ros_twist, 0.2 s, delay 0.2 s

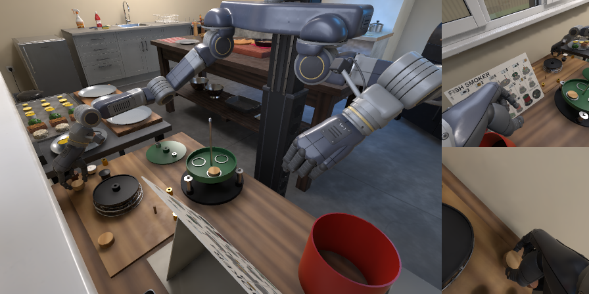R 714 -241 38, 0 0 -100, 98 18 0, 20, tips 15 21 124, 16 69 125, 7 44 69, -10 40 61, -21 39 55. L 371 350 280, -8 -37 -93, -98 21 0, 9, tips 15 -30 124, 15 -64 126, 6 -44 74, -10 -40 66, -21 -39 60. Base. Camera 741 526 582, -56 -61 -56, -74 67 0

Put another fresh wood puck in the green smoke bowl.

right_twist: {linear: {x: -0.174, y: 0.024, z: 0.143}, angular: {x: 0.00, y: 0.00, z: 0.00}}
right_gripper: {position: 0.005}
right_thumb: {thumb_x: 0.000, thumb_y: 0.000, thumb_z: 0.000}
right_index: {index_x: 0.000, index_y: 0.000, index_z: 0.000}
right_middle: {middle_x: 0.000, middle_y: 0.000, middle_z: -0.010}
right_ring: {ring_x: 0.000, ring_y: 0.004, ring_z: -0.009}
right_little: {little_x: -0.001, little_y: 0.003, little_z: -0.005}
left_twist: {linear: {x: 0.000, y: 0.000, z: 0.000}, angular: {x: 0.00, y: 0.00, z: 0.00}}
left_gripper: {position: 0.009}
left_thumb: {thumb_x: 0.000, thumb_y: 0.000, thumb_z: 0.000}
left_index: {index_x: 0.000, index_y: 0.000, index_z: 0.000}
left_middle: {middle_x: 0.000, middle_y: 0.000, middle_z: 0.000}
left_ring: {ring_x: 0.000, ring_y: 0.000, ring_z: 0.000}
left_little: {little_x: 0.000, little_y: 0.000, little_z: 0.000}
cmd_vel: {linear: {x: 0.000, y: 0.000}, angular: {z: 0.00}}
